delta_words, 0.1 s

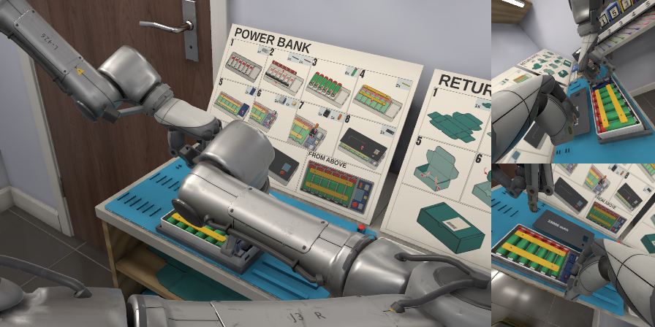R -11 572 643, -28 95 -11, 63 27 73, 3, tips 17 37 122, 19 65 124, 7 47 77, -11 44 69. L -71 521 792, 24 97 -9, -90 26 35, 0, tips 22 -47 87, 19 -50 134, 6 -47 80, -11 -43 72. Base. Camera 604, 0 53 85, 100 0 0

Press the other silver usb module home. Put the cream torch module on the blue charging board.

R up 3 open 1t500500500i500500500m500500501r500500501 L right 8 up 1 near 22 tipnear 1 tipright 2t500500500i500499501m500500500r500500500 B500500500
